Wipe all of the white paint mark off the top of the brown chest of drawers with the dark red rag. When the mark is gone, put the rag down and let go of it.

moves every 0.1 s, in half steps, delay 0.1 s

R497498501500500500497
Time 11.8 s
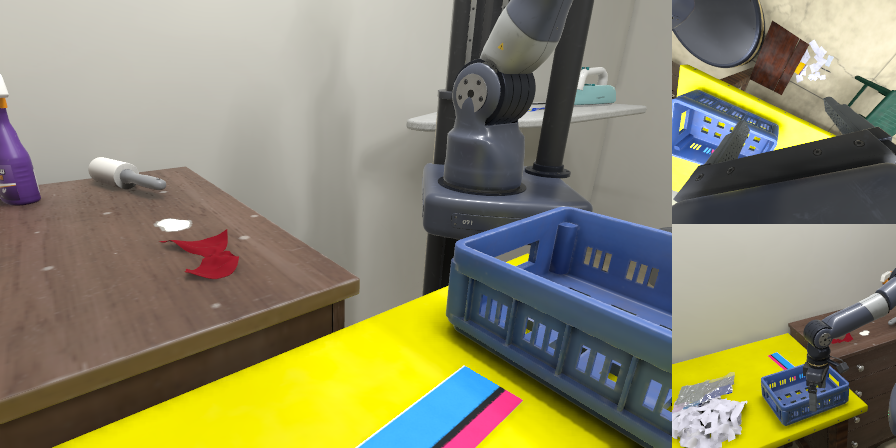C521 R638512350499600500598501482110e592429416

R483498503500502500500
R459500506500506500495
R430498510500510500500
R407498511500514500495
R393498513500516500500
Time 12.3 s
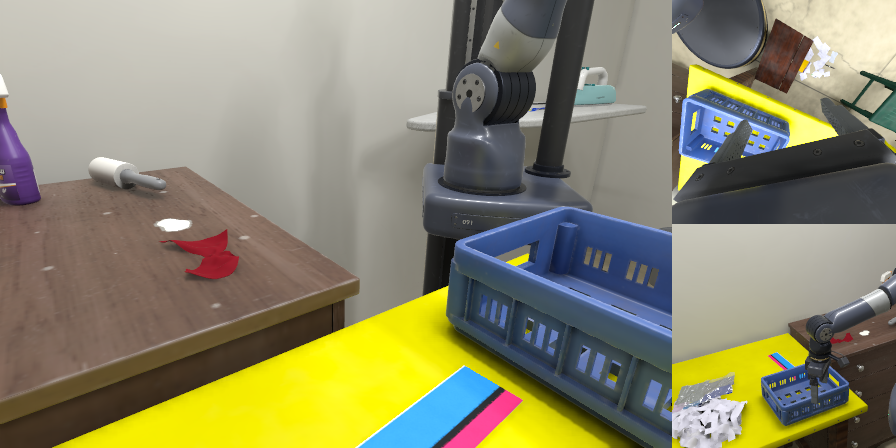C521 R624512351499600500597501475097e586426421

R391500512500514500495
R389500511500514500500
R388500513500516500495
R390498514499516502500
R391498512499516502495
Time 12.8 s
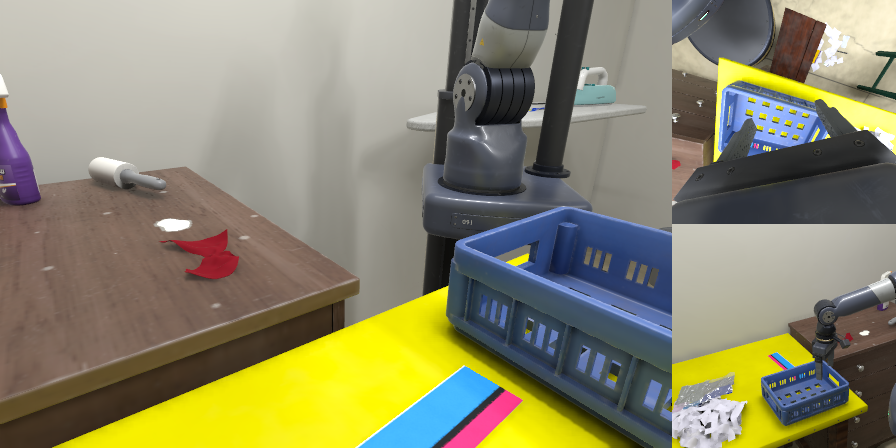C521 R594512354500600500592500461087e575422430

R392500510499516502500
R391500512499516502495
R391500512500516500500
R391500512502516501494
R391500512501514503500
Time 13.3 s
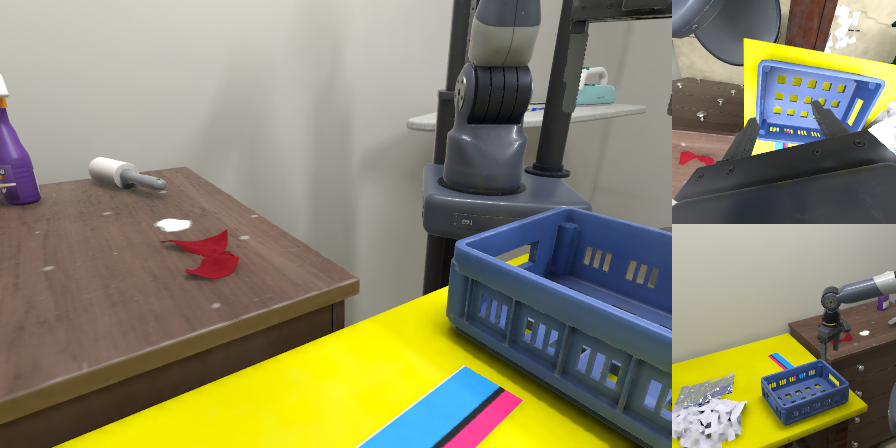C521 R565512357501600500585499448071e570421435

R389500511499514502495
R391500512499516502500
R391500512501516503495
R391500512501516503500
R389502511499516502495
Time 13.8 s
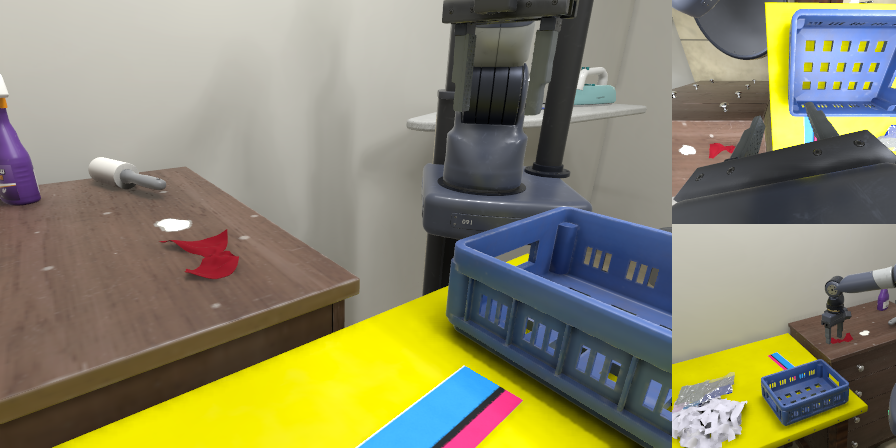C521 R539512360500600500578500437061e566422434

R391502512499514502500
R391500512502514501495
R391502512502516501500
R392508510499516502495
R392514510499516502500
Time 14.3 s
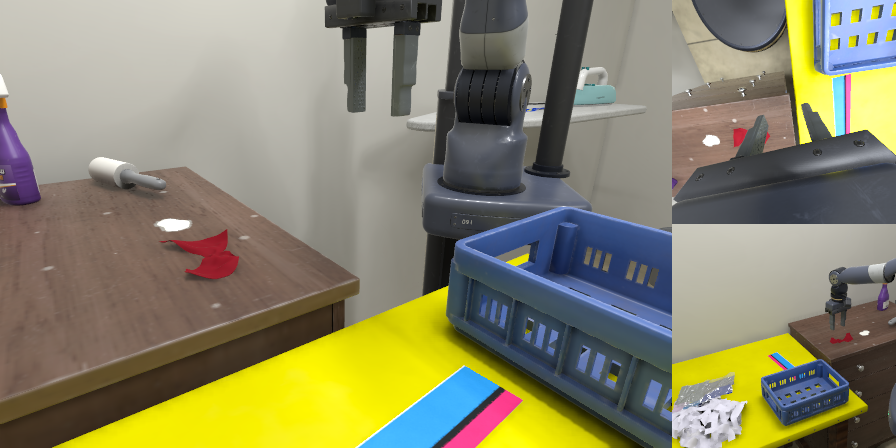C521 R507513364501600500567499426046e554425426

R391520512501516503500
R395526512501514503500
R398534511499516502500
R405542511500514500500
R407552511500510500500
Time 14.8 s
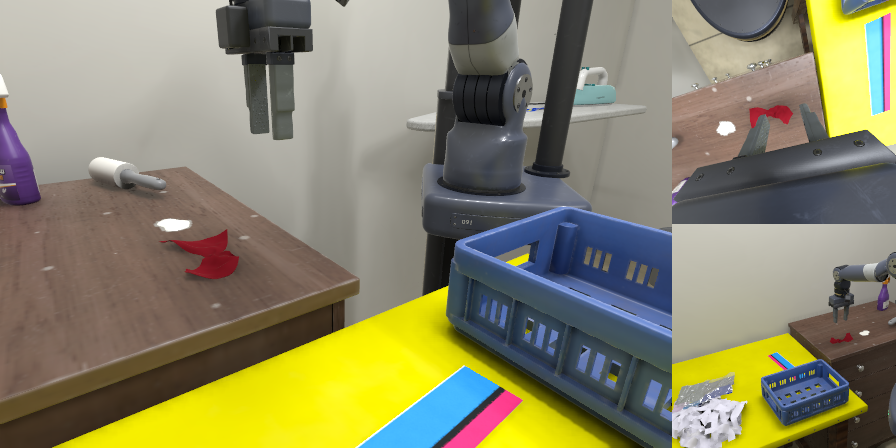C521 R478521367501600500555500417046e537432418

R417554510
R432552506499502502500
R453544505
R466534505
R481520502
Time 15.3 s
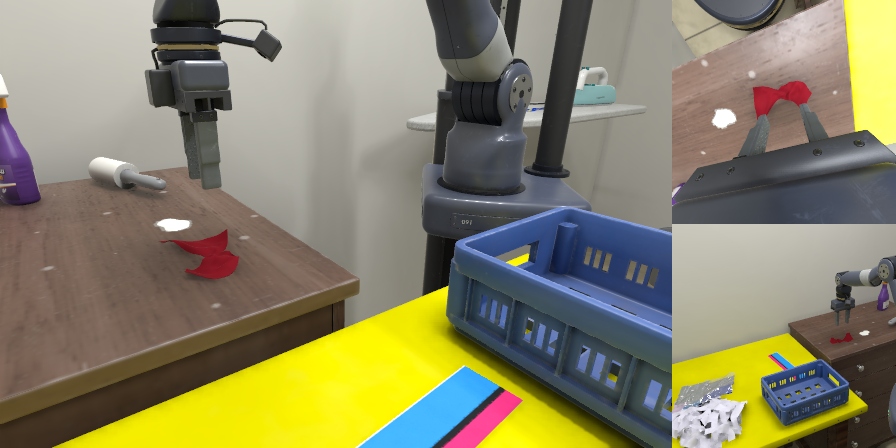C521 R461534369501600500553499415046e523442414

hold
hold
R501498503
hold
hold
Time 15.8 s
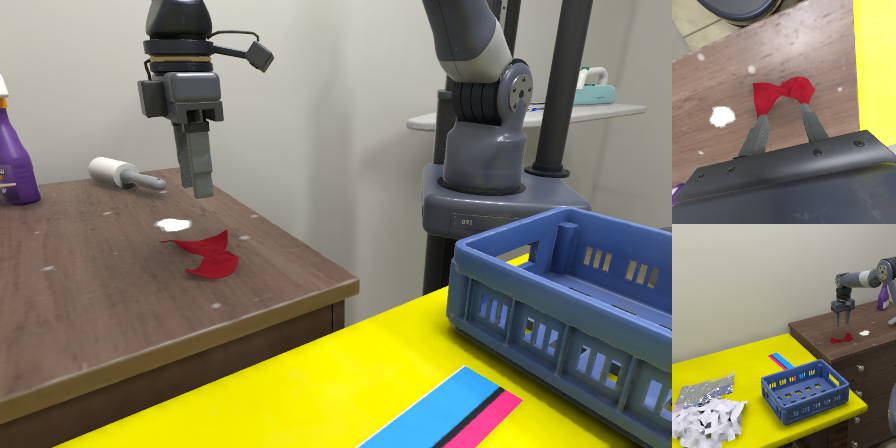C521 R460535369500600500553500415046e523442413

R502498501
hold
R501498503
hold
R502498501
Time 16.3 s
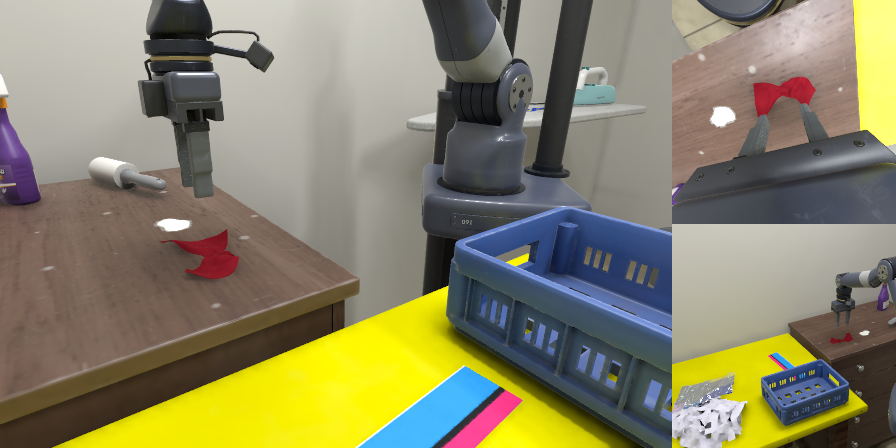C521 R460535369500600500553500415046e523442414

R504506502
R505534507
R508562511502500501500
R510570512
R510564512
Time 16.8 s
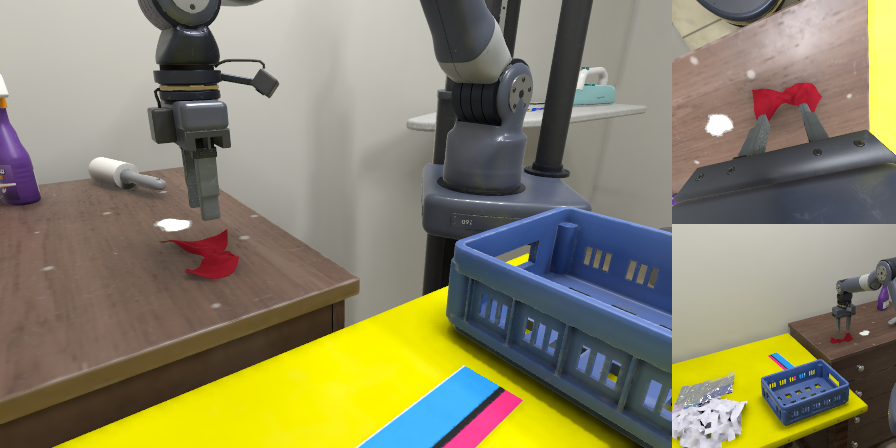C521 R462545370500600500553500415046e521444413

R506546510
R505530507
R504514502
R502508501
hold
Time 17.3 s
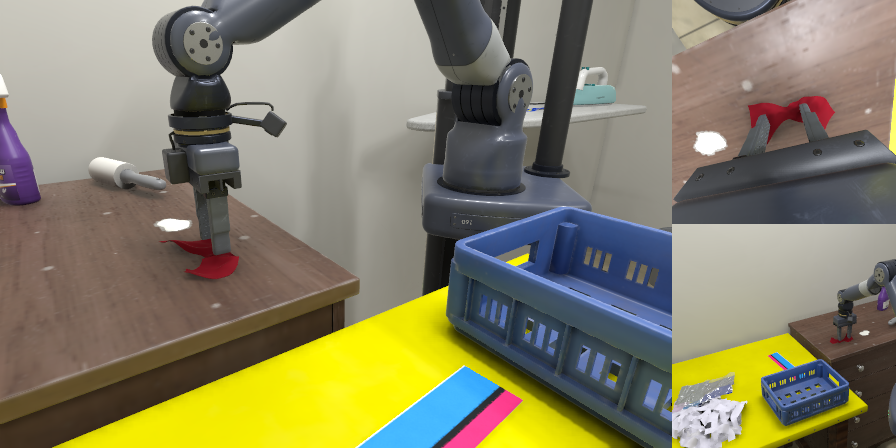C521 R463555372500600500553500415046e519447411

hold
hold
R500500500
R500504500
R502506501
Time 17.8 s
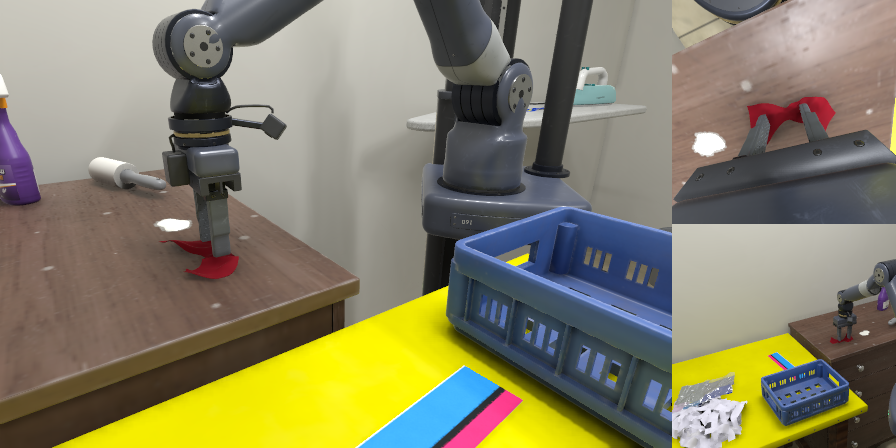C521 R463555372500600500553500415046e518447411

R502506501
R502504501
hold
hold
hold
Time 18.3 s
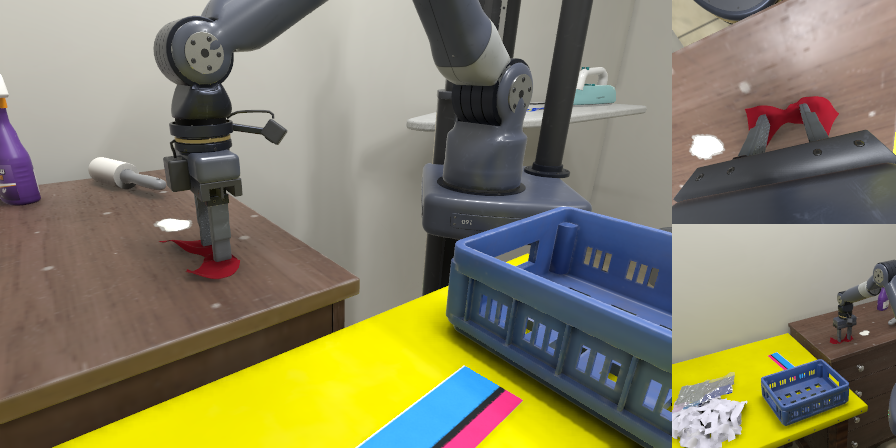C521 R463556372500600500553500415046e518447411

R500500500
R500504500
R501506503
R501506503
R502504501
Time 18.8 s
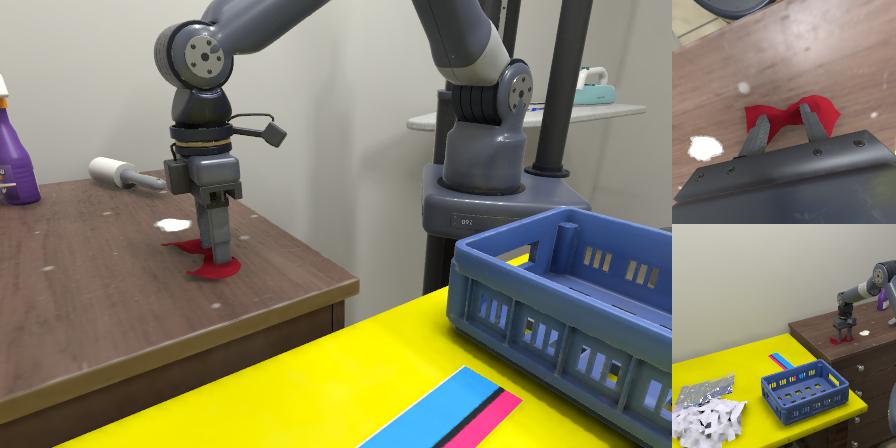C521 R463557372500600500553500415046e518448410

hold
hold
R502506501500500500490
R502506501500500500490
R502506501500500500490
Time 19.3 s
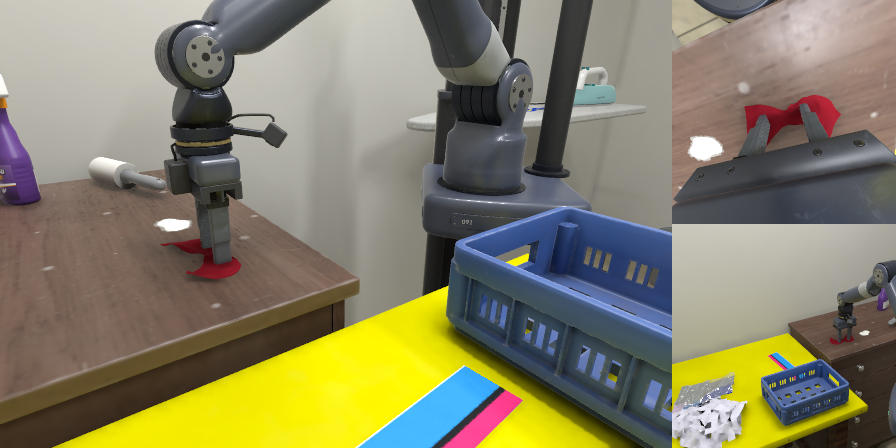C521 R463557372500600500553500415037e518448410

R502506501500500500490
R502506501500500500490
R502506501500500500490
R501506503500500500490
R501506503500500500490
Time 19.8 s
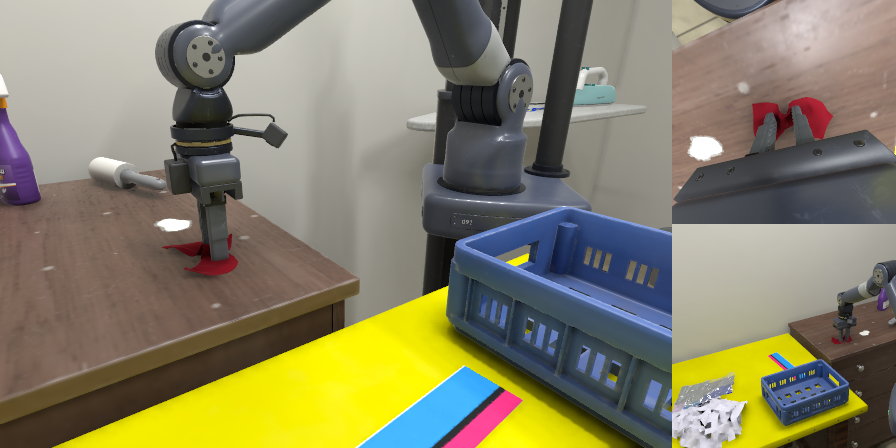C521 R463557372499600500553500415017e518448410

R502506501500500500492
R502506501500500500492
hold
R502506501501500498495
hold
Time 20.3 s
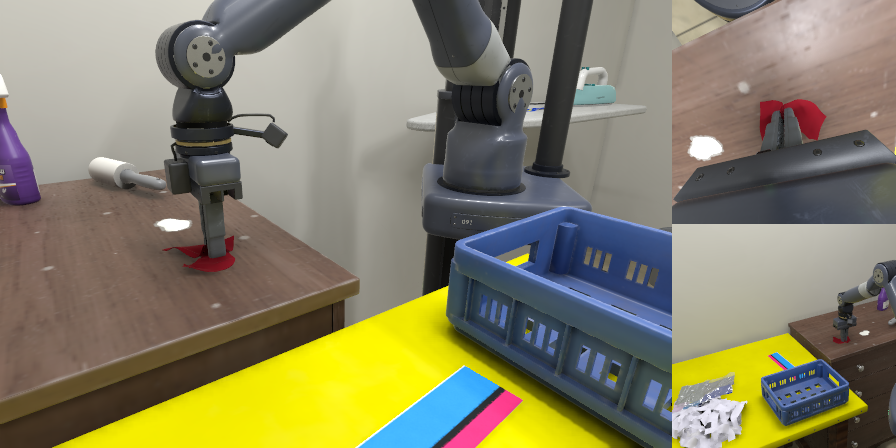C521 R463557372500600500553500415002e518448410

R502506501500500500500
R501502503
R501494503
R500482504
R496466507
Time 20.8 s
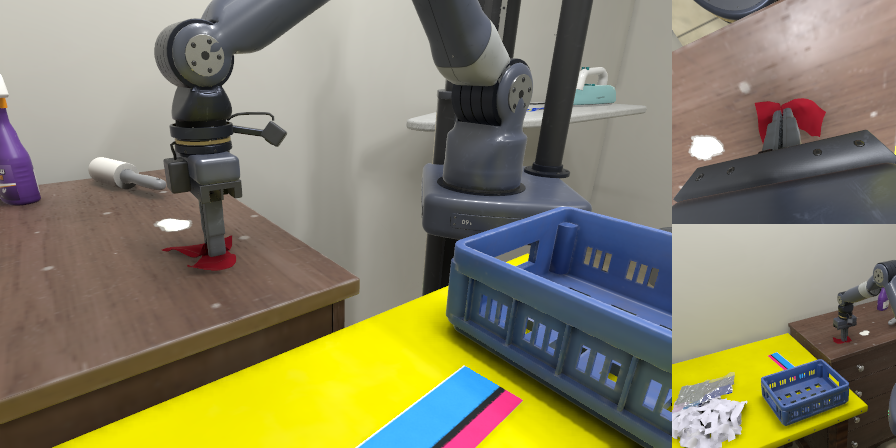C521 R463556372500600500553500415002e518447411

R492454512
R483442521
R474440534
R464452549
R460470554
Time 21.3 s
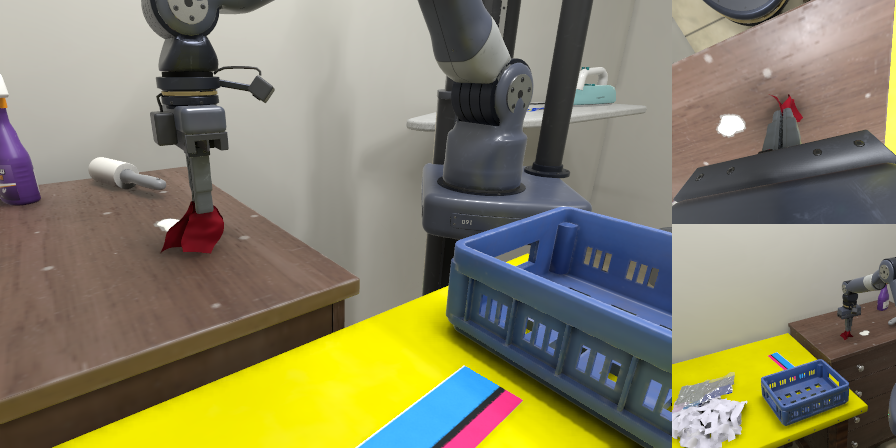C521 R457542379500600500553500415002e520443417

R459486551
R464494545
R473498536
R484500523
R494500513
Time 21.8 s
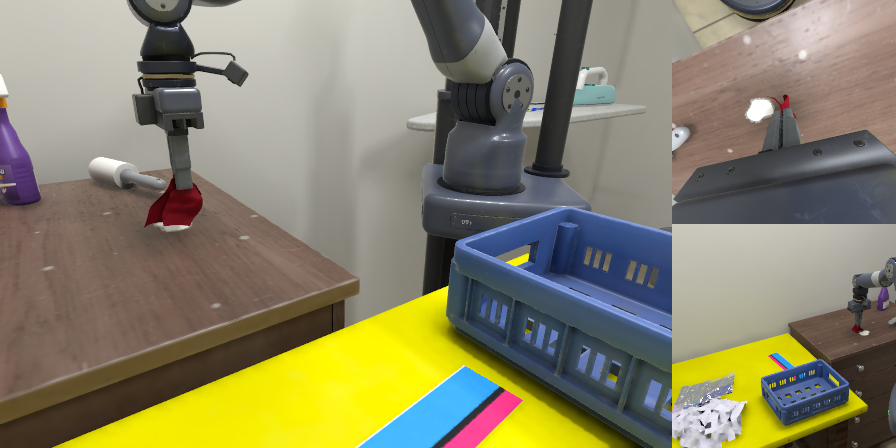C521 R448540390500600500553500415002e516444422

hold
hold
hold
hold
hold
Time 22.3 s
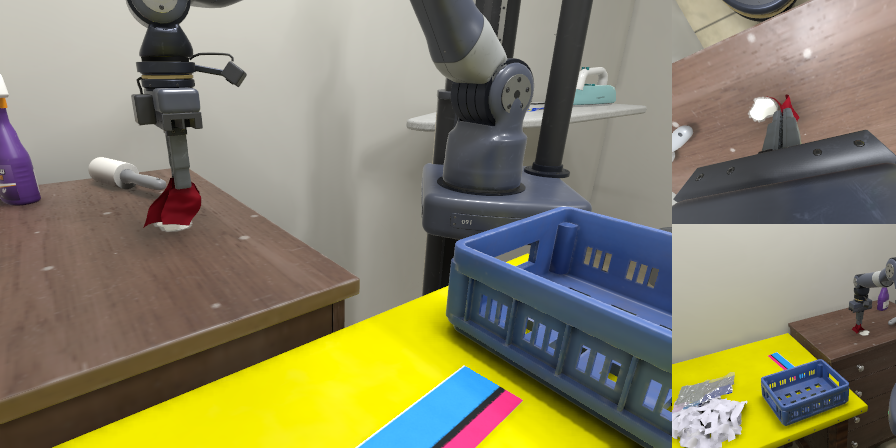C521 R448540390500600500553500415002e516444422

hold
R501500498
hold
hold
hold
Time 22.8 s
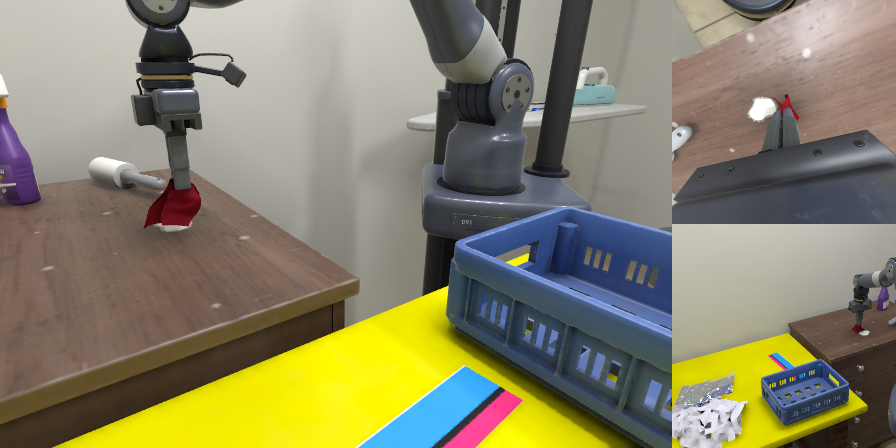C521 R448540390500600500553500415002e516444422

hold
hold
R493498510
R483498521
R473500531
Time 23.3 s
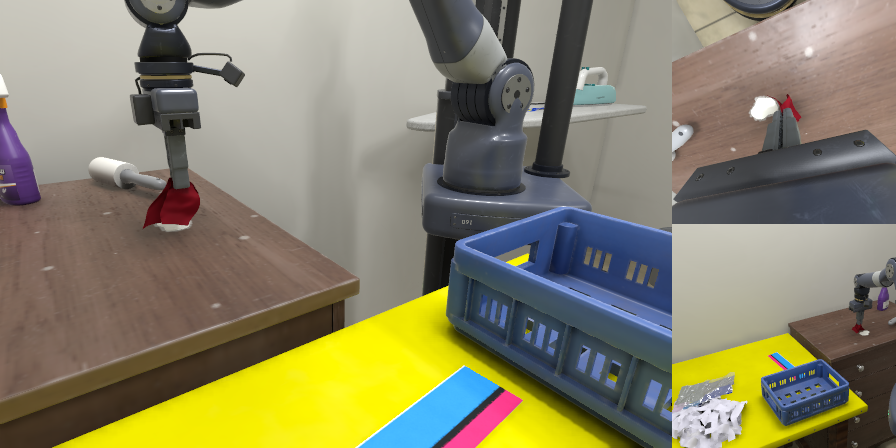C521 R446540392500600500553500415002e515444423

R469504536
R470516534
R475528528
R484540519
R495546506
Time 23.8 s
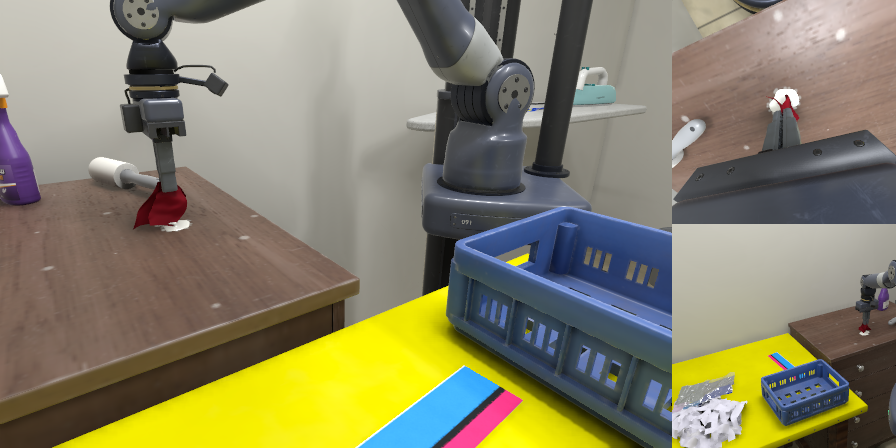C521 R438546400500600500553500415002e509449425

R501546503
R502538501
R502528501498500499500
R503520499
hold
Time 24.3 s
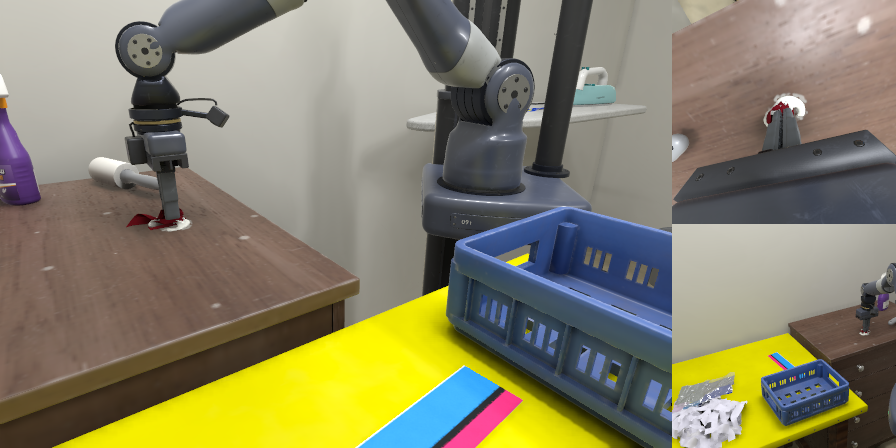C521 R438556400501600499553499415002e505453425

R502502501
hold
hold
hold
hold
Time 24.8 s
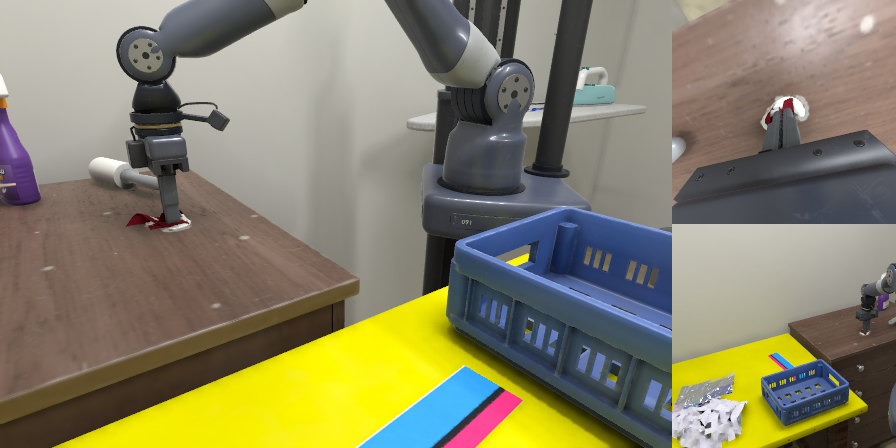C521 R438556400500600499553499415002e505453425

hold
hold
hold
hold
hold
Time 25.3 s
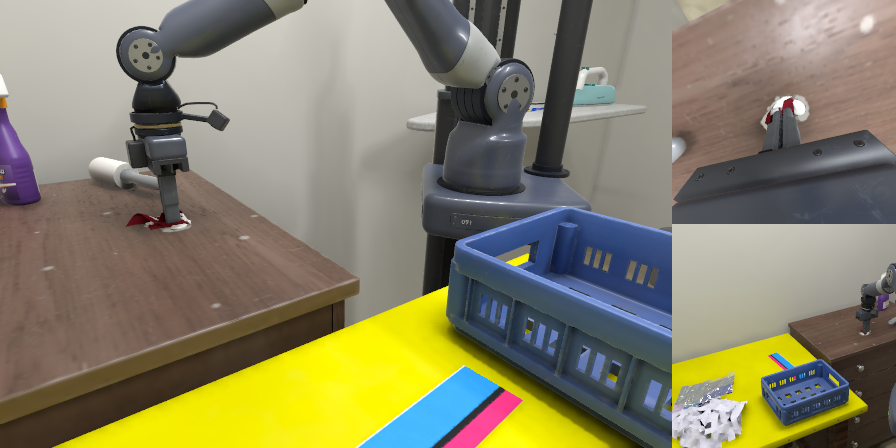C521 R438556400500600499553499415002e505453425

hold
hold
R500498500
R500492500
R502486501
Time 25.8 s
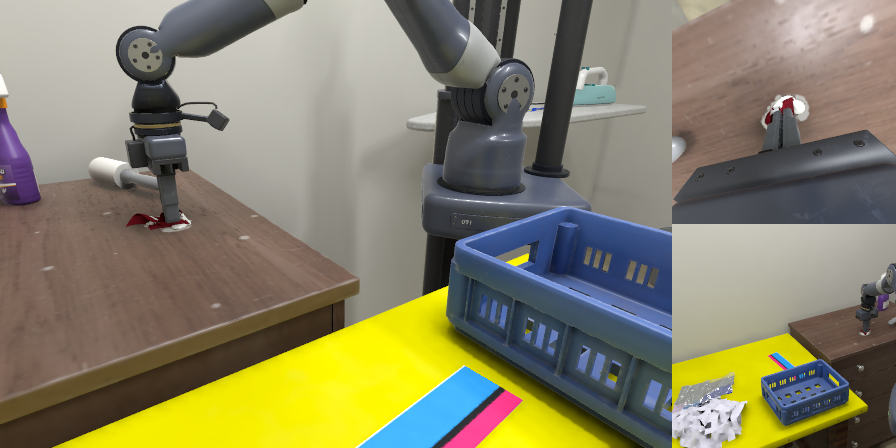C521 R438556400501600499553499415002e505453425

R502478501
R502472501
R502462501
R501456503
R500454509
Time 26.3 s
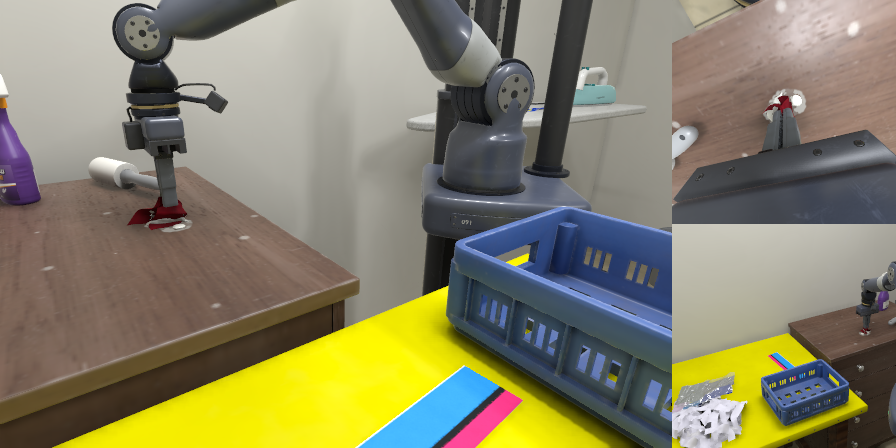C521 R438547400500600499553499415002e508449426

R495460518
R492470529
R490480538
R493490537
R495498529
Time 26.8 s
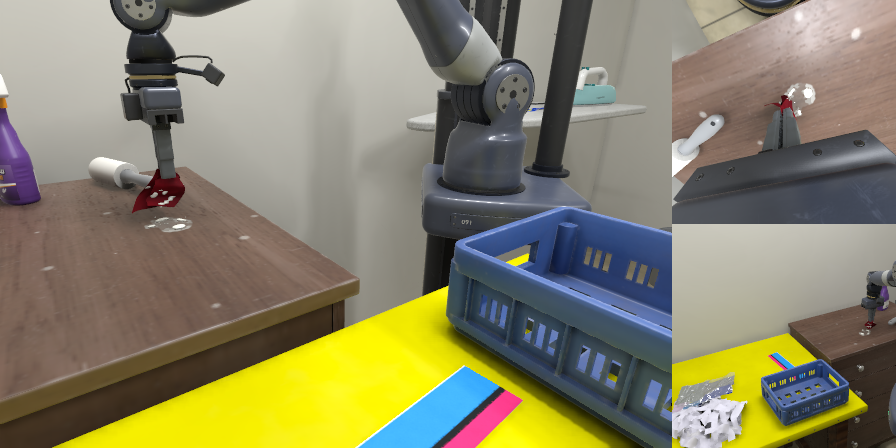C521 R436540408500600499553499415002e509447430

R496500521
R496500516
hold
hold
hold
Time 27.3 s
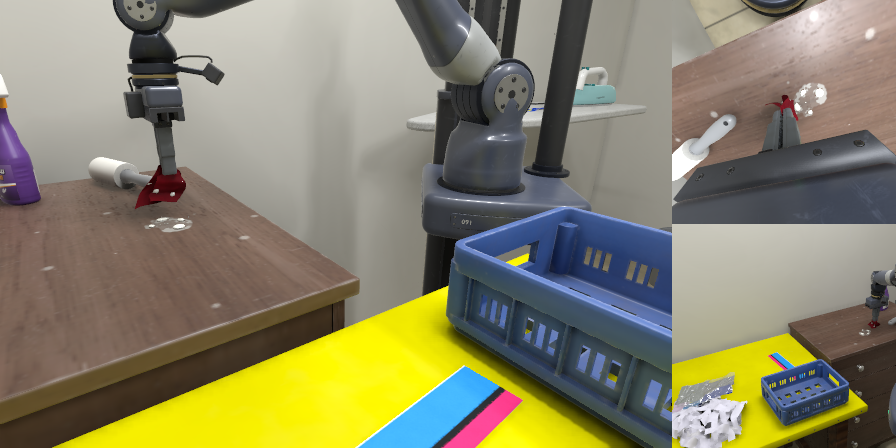C521 R435540411501600499553499415002e509447431

hold
hold
R496502489
R493506479
R488516471
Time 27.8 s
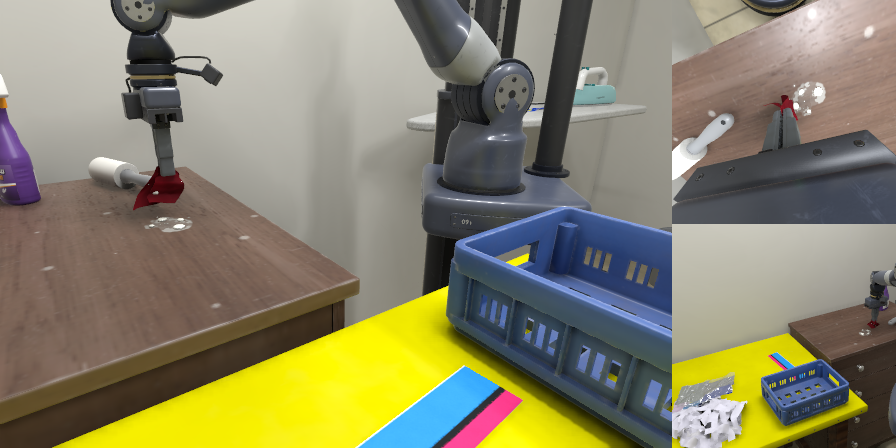C521 R434541409501600500553499415002e508449430

R488526471501500503500
R491538478
R496542487
R499542497
R502536501
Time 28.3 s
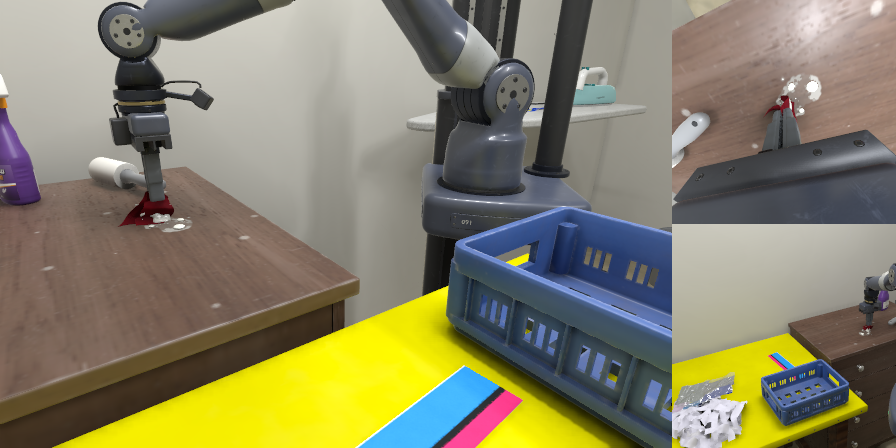C521 R432551404500600500553500415002e503454427

R502526501
R500518500
R502508501
R502502501
hold
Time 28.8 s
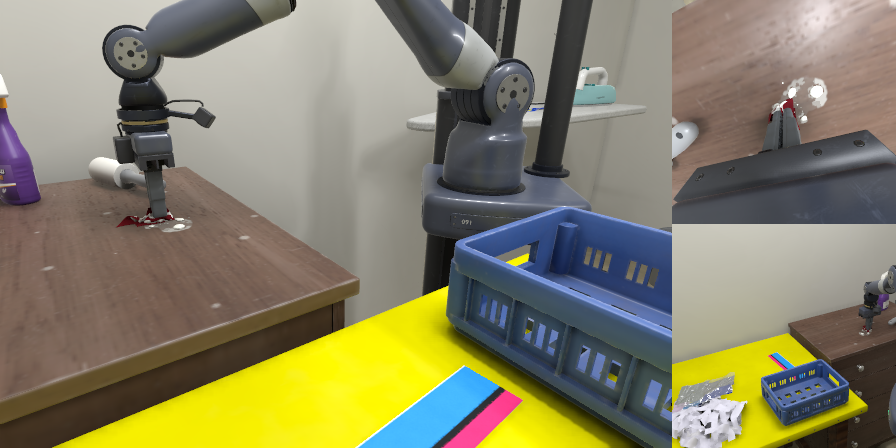C521 R432555404499600500553500415002e502456426

hold
hold
hold
hold
hold
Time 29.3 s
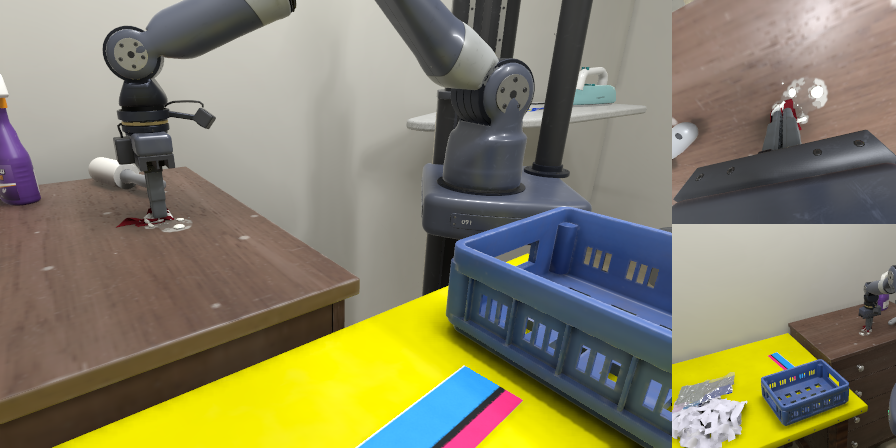C521 R432556404500600500553500415002e502456426

R502492501
R502482501
R502472501
R501466498
R501456498
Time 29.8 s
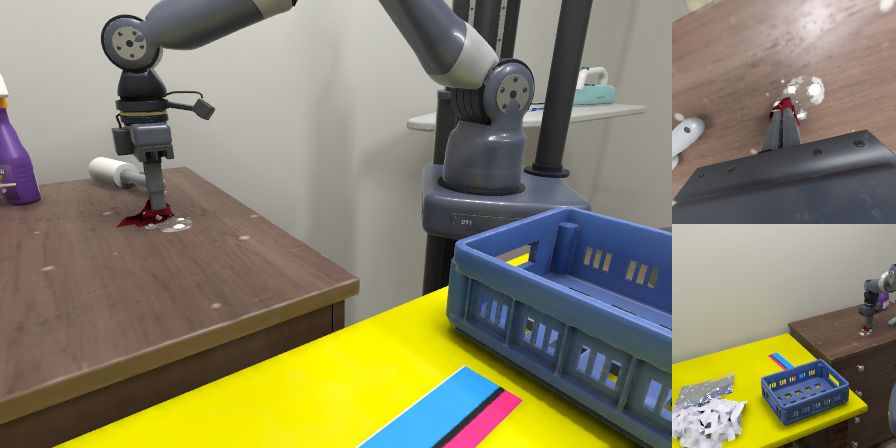C521 R432551404499600500553500415002e504454427

R505452498
R513454493
R522460484
R530476475
R536494469
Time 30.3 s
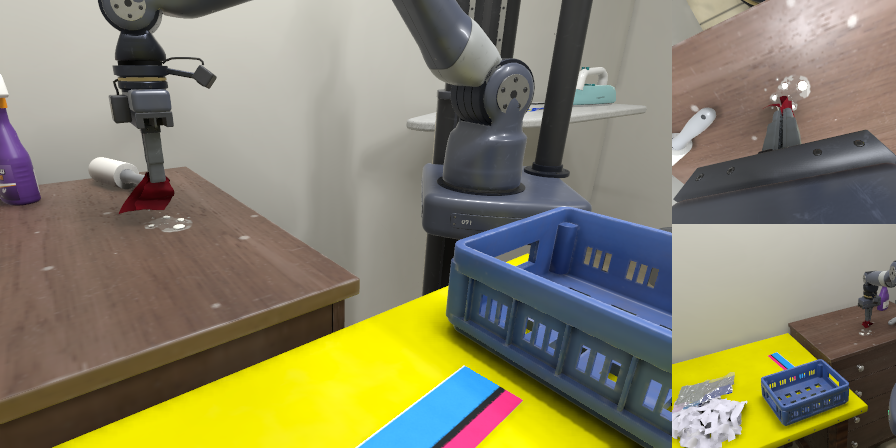C521 R436540401499600500553500415002e509448426

R532514471
R526530479
R516542490
R506548496
R501544498
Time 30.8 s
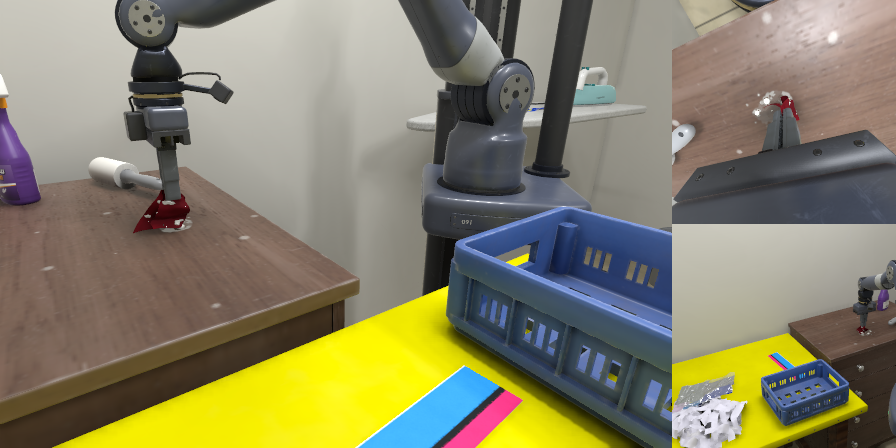C521 R441549396500600500553500415002e510449423

R500536500
R502526501
R502518501
R502508501
hold
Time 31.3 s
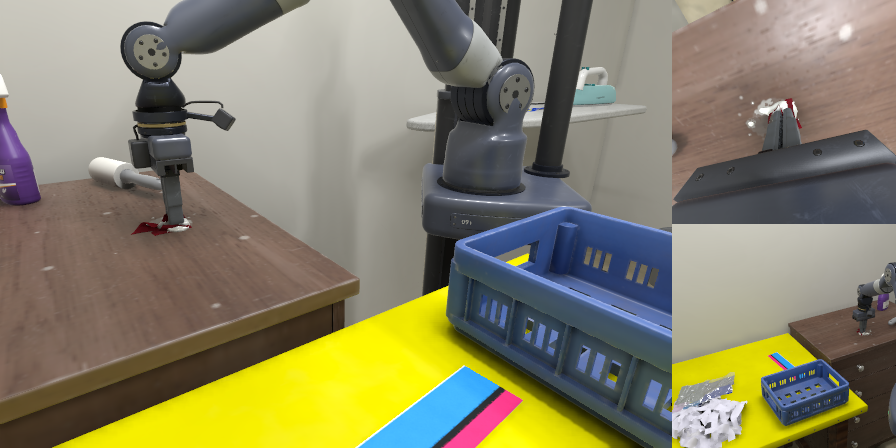C521 R441556396500600500553500415002e507452422

hold
R500500500
hold
hold
hold
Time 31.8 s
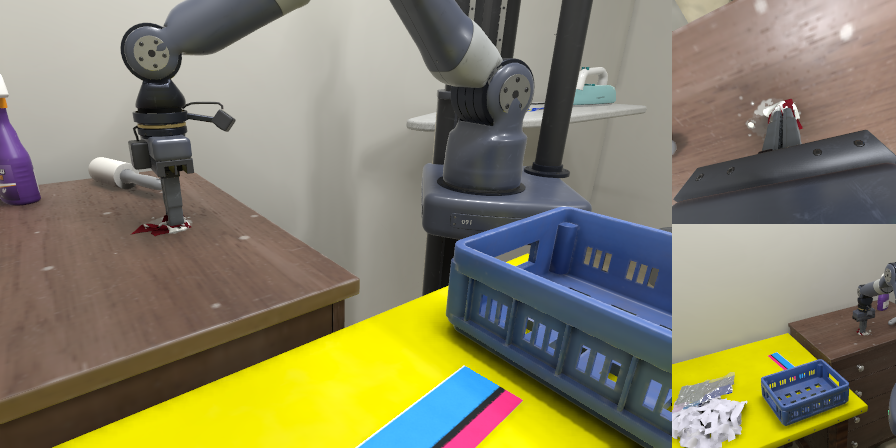C521 R441556396499600500553500415002e507452422

hold
R502494501
R502488501
R502480501
R502472501
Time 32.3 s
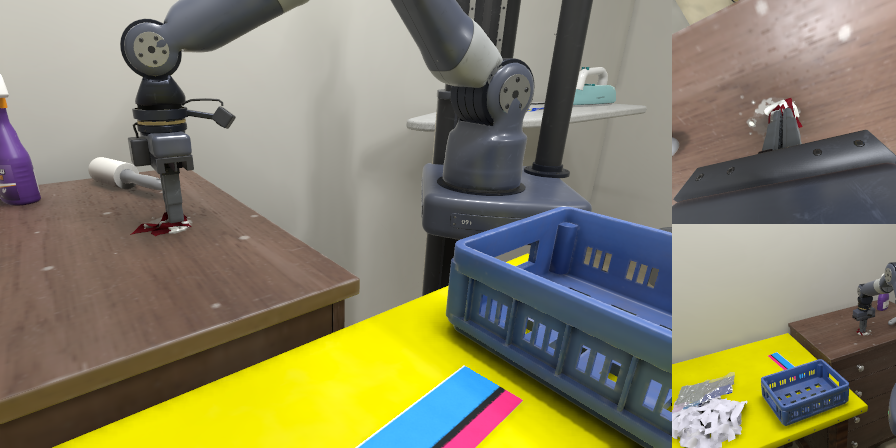C521 R441553396499600500553500415002e508451423

R500462500
R499456502
R498456508
R495460518
R490470529
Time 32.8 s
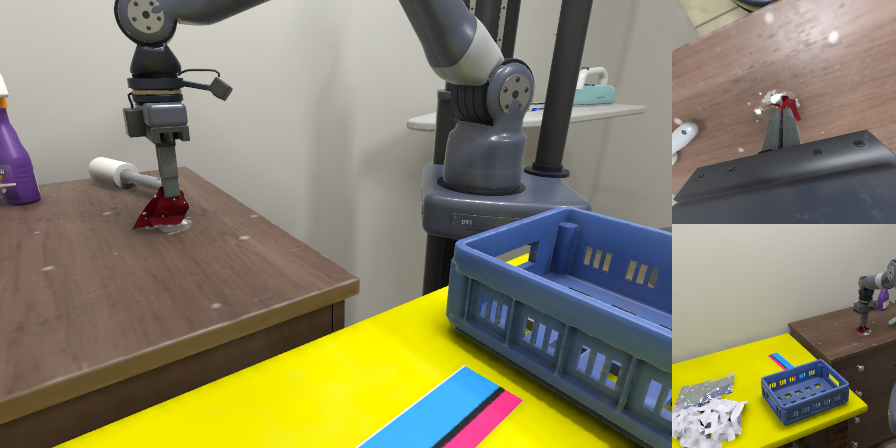C521 R441543398499600500553500415002e511447425

R486482538
R485492539
R486496542
R488498537
R490498529
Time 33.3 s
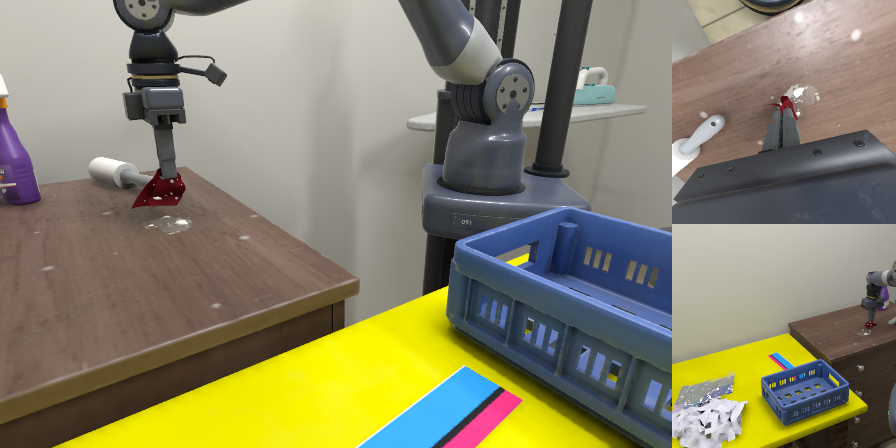C521 R436540408500600500553500415002e510447430

R493500519
R495500513
hold
R501498503
hold
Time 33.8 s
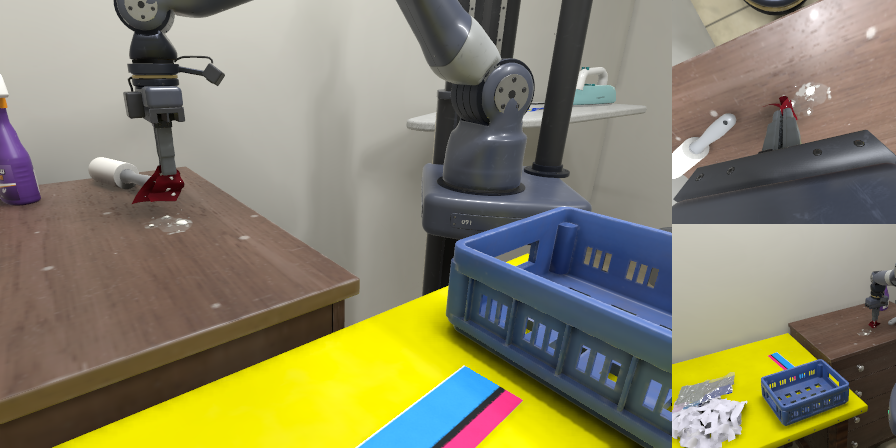C521 R435540411500600500553500415002e509447431

hold
hold
hold
R501500498
R499502488
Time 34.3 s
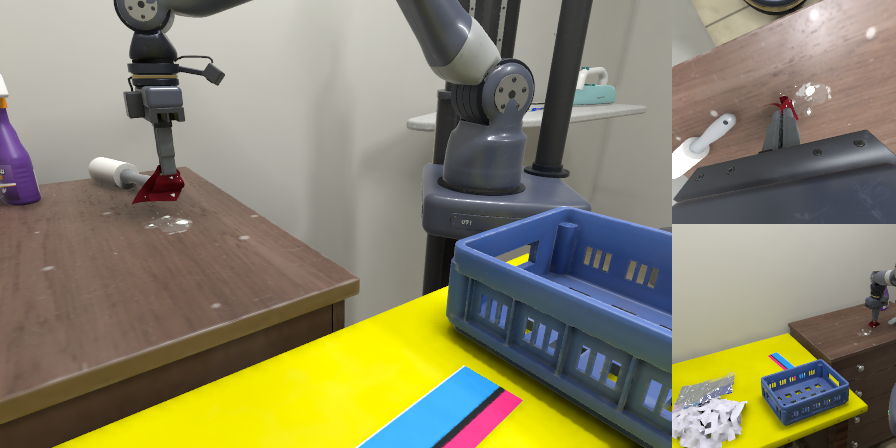C521 R435541411500600500553500415002e509447431

R496502478
R491504464
R488506456
R489514454
R490522462
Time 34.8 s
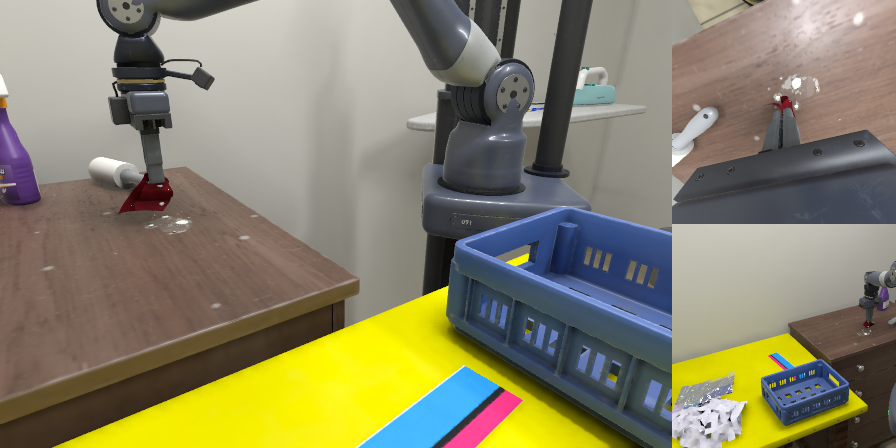C521 R432543401500600500553500415002e506452426

R494534472
R497542487500500500500
R500542496
R500536500
R502526501
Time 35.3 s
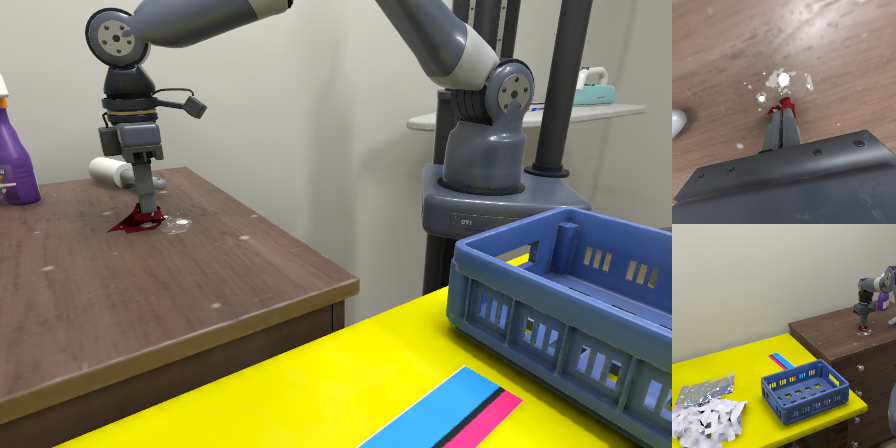C521 R431553397500600500553500415002e502457423

R502518501
R502508501
hold
hold
hold
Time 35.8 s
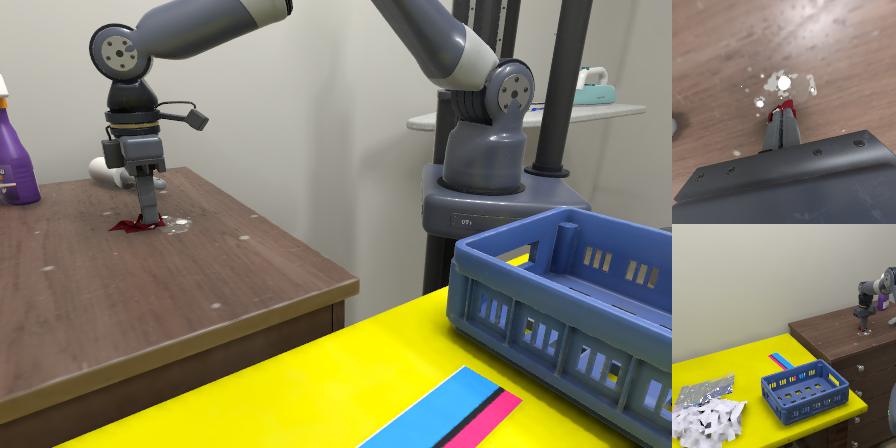C521 R431556397500600500553500415002e501458423

hold
hold
hold
hold
R502492501
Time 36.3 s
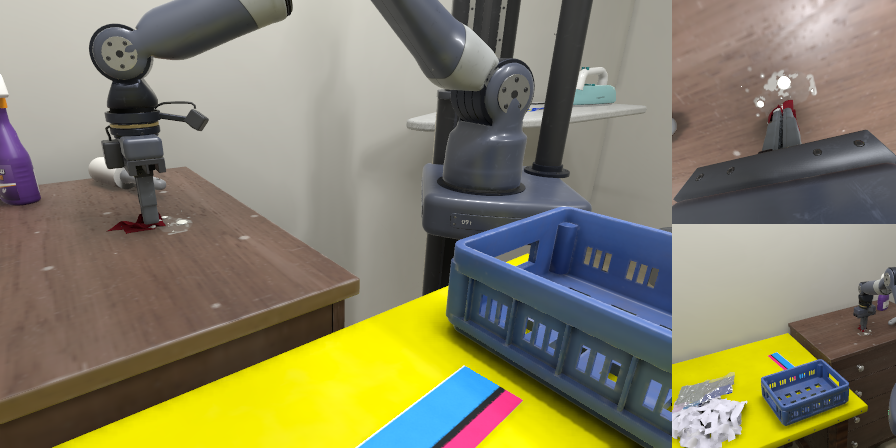C521 R431556397500600500553500415002e501458423

R502480501
R502468501
R502460501
R503450499
R508446502
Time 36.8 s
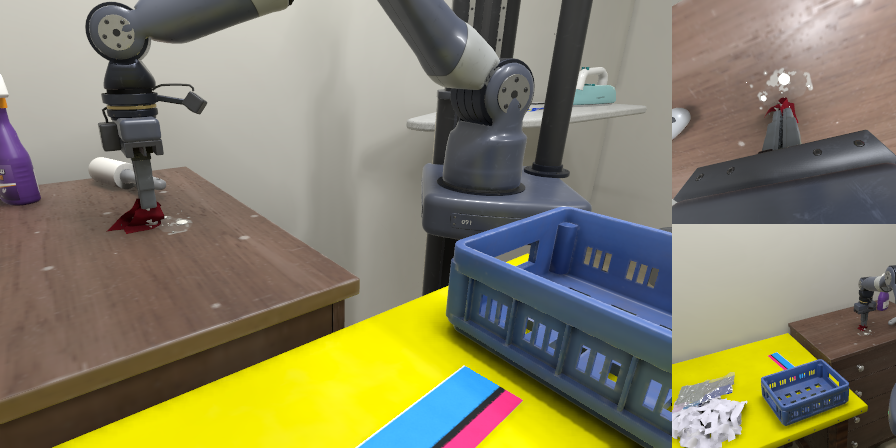C521 R431547397500600500553500415002e504455424

R525456508
R539470515
R545494518
R543516517
R529538510
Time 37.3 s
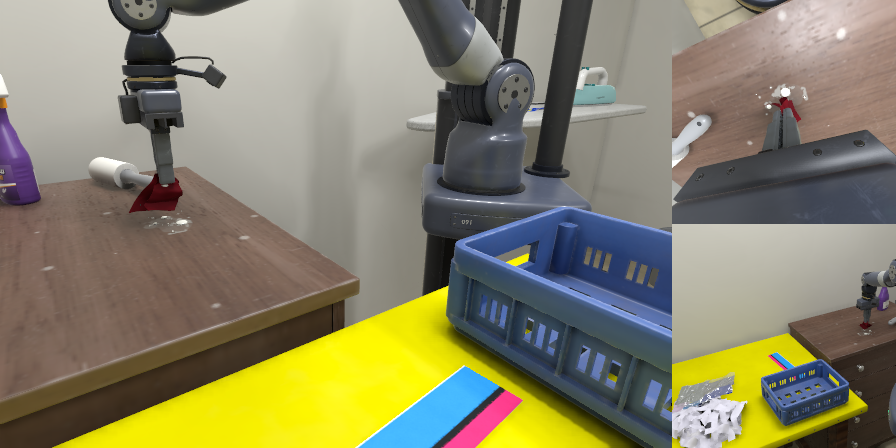C521 R441542401500600500553500415002e511446426

R513550505
R504548500
R502540501
R502532501
R502522501
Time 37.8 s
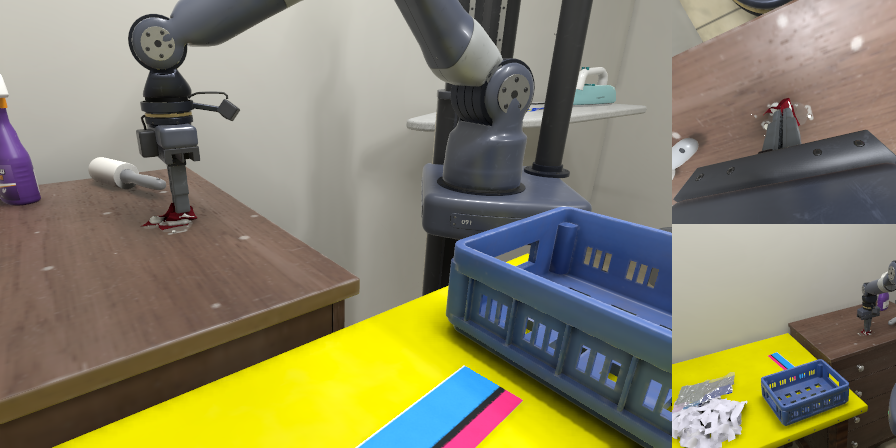C521 R442554402500600500553500415002e508450425

R502510501
hold
hold
hold
hold
